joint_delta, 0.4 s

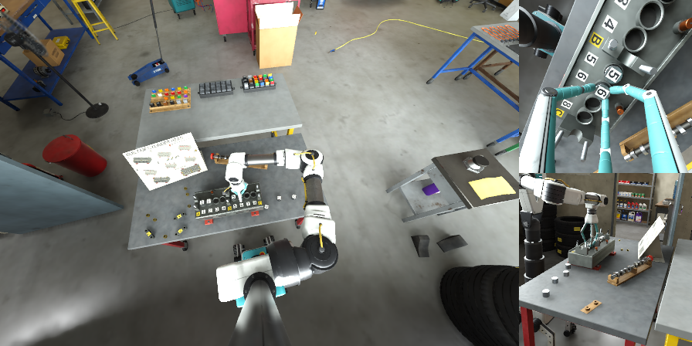R joints 82 25 -95 100 -100 82 -103, 436 14 128, 0 1 -100, 100 -2 0, 25, tips 0 -28 199, 13 7 199, -12 7 198. Torso joints 439. Base. Camera 44 -20 1144, 45 -10 -89, -23 -97 0

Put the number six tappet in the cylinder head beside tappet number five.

R500500500500499500500514t500492500i505503499m495503499
